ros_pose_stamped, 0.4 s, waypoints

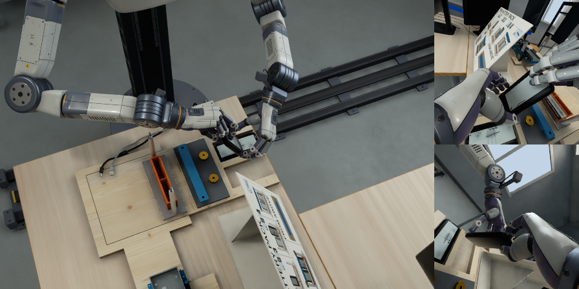R 536 46 192, 46 41 -79, 2 88 47, 11, tips 15 34 124, 24 59 125, 7 59 125, -10 40 59, -21 40 54. L 540 93 125, 0 -81 -59, -100 0 0, 66, tips 14 1 125, 21 -80 126, 4 -80 125, -13 -79 122, -28 -78 109. Camera 1143 -249 1340, -45 20 -87, 37 93 2
right_pose: {position: {x: 0.5359, y: 0.0459, z: 0.1915}, orientation: {x: 0.065, y: 0.943, z: 0.235, w: 0.229}}
right_gripper: {position: 0.0108}
right_thumb: {thumb_x: 0.0153, thumb_y: 0.0337, thumb_z: 0.1236}
right_index: {index_x: 0.0236, index_y: 0.0594, index_z: 0.1250}
right_middle: {middle_x: 0.0067, middle_y: 0.0595, middle_z: 0.1249}
right_ring: {ring_x: -0.0097, ring_y: 0.0402, ring_z: 0.0595}
right_little: {little_x: -0.0213, little_y: 0.0399, little_z: 0.0538}
left_pose: {position: {x: 0.5397, y: 0.0933, z: 0.1251}, orientation: {x: 0.630, y: -0.630, z: 0.322, w: 0.321}}
left_gripper: {position: 0.0659}
left_thumb: {thumb_x: 0.0141, thumb_y: 0.0008, thumb_z: 0.1246}
left_index: {index_x: 0.0210, index_y: -0.0801, index_z: 0.1256}
left_middle: {middle_x: 0.0037, middle_y: -0.0802, middle_z: 0.1251}
left_ring: {ring_x: -0.0126, ring_y: -0.0786, ring_z: 0.1216}
left_little: {little_x: -0.0280, little_y: -0.0775, little_z: 0.1093}

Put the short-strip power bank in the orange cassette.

right_pose: {position: {x: 0.5359, y: 0.0460, z: 0.1927}, orientation: {x: 0.065, y: 0.942, z: 0.236, w: 0.231}}
right_gripper: {position: 0.0000}
right_thumb: {thumb_x: 0.0162, thumb_y: 0.0466, thumb_z: 0.1195}
right_index: {index_x: 0.0224, index_y: 0.0526, index_z: 0.1223}
right_middle: {middle_x: 0.0061, middle_y: 0.0523, middle_z: 0.1219}
right_ring: {ring_x: -0.0097, ring_y: 0.0419, ring_z: 0.0559}
right_little: {little_x: -0.0214, little_y: 0.0412, little_z: 0.0513}
left_pose: {position: {x: 0.5389, y: 0.0934, z: 0.1247}, orientation: {x: 0.629, y: -0.630, z: 0.322, w: 0.322}}
left_gripper: {position: 0.0777}
left_thumb: {thumb_x: 0.0151, thumb_y: -0.0005, thumb_z: 0.1245}
left_index: {index_x: 0.0210, index_y: -0.0931, index_z: 0.1256}
left_middle: {middle_x: 0.0037, middle_y: -0.0922, middle_z: 0.1251}
left_ring: {ring_x: -0.0126, ring_y: -0.0926, ring_z: 0.1216}
left_little: {little_x: -0.0280, little_y: -0.0935, little_z: 0.1073}
